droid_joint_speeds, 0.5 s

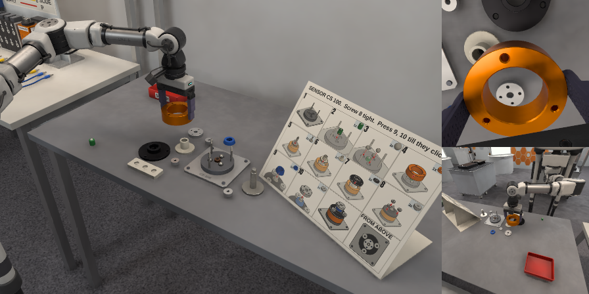R joints -25 100 88 96 -100 -90 -72, 722 -216 112, 0 0 -100, -1 100 0, 99. Torso joints 662. Base. Camera -76 -910 693, 69 46 -57, 55 -83 0

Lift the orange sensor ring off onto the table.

[-0.29, -0.16, 0.18, 0.08, 0.18, 0.16, 0.24, 0.19, -0.001, 0.000, 0.000, 0.000]
